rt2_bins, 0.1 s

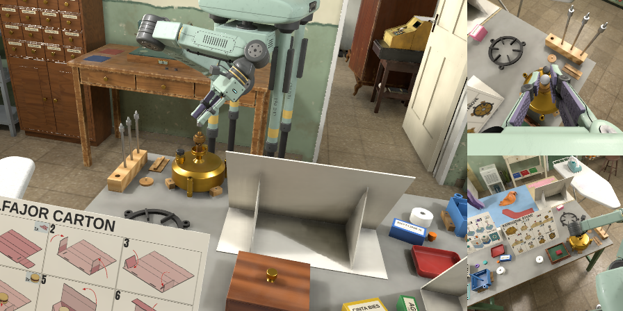R 603 40 1022, 49 -46 -73, -69 -73 0, 18. Base. Camera 1593 509 1485, -83 -30 -47, -38 92 7

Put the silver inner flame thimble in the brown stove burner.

0 128 128 124 128 128 128 235 128 128 128
